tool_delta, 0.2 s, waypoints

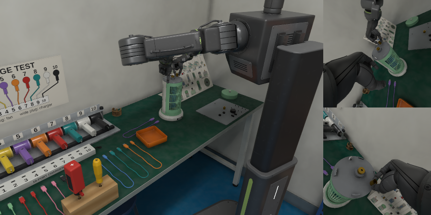R 101 524 1382, -2 100 -1, -84 -1 55, 3, tips 8 27 105, 15 48 106, 6 37 64, -8 35 56, -18 34 50. L 43 486 1198, 1 100 1, -1 1 -100, 23, tips 13 -15 104, 13 -64 105, 6 -37 62, -8 -33 55, -18 -33 50. Base. Camera 1582, 1 48 88, 100 -2 0

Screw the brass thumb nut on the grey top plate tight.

R500500500500500500497t507506498i500494498m500500500r500500500l500500499 L500500500500500500501t500500500i500500500m500500500r500500500l500500499 B500500500
